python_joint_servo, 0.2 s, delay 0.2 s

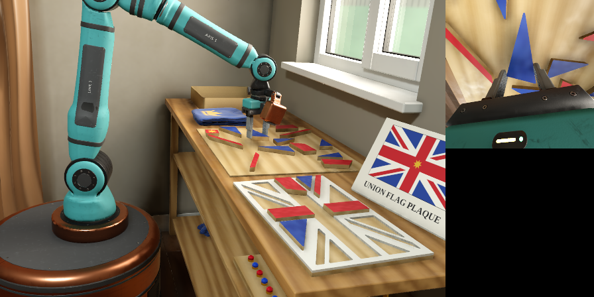R joints 34 1 116 0 63 62, 535 -315 796, 0 0 -100, 99 -10 0, 55. Camera -480 -1409 1202, 59 75 -30, 79 -61 5
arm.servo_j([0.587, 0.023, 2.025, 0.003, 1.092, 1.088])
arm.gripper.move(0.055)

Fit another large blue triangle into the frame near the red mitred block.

arm.servo_j([0.749, 0.012, 1.992, 0.007, 1.139, 0.871])
arm.gripper.move(0.045)
